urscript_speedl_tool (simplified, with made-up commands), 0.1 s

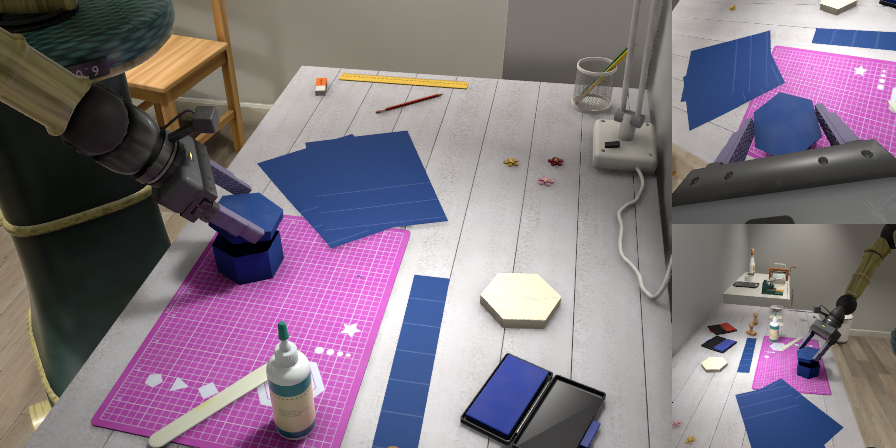R -147 544 774, 65 73 21, 25 6 -97, 84. Camera 1311, -3 59 80, 100 6 0

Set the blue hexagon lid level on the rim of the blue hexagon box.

speedl(in_tool([-0.012, 0.008, 0.006, 0.00, 0.00, 0.00]), a=5)
rq_move(63)
